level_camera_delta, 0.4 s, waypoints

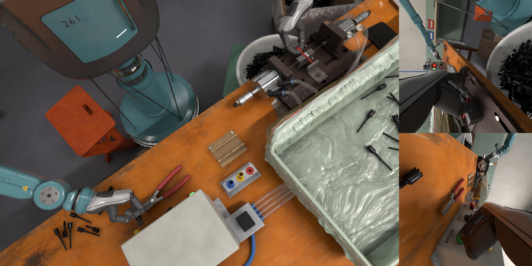R -271 660 3, 46 59 -66, 84 -4 55, 0, tips 21 44 80, 18 48 125, 6 44 74. L 209 675 526, 36 81 -47, 83 -4 56, 6, tips 15 -35 125, 21 -55 126, 3 -56 125. Camera 1448, -15 93 35, 99 16 0

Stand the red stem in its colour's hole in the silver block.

R500500500t500500500i500500500m500500500 L498490503500500500494t501485495i499512496m500505498
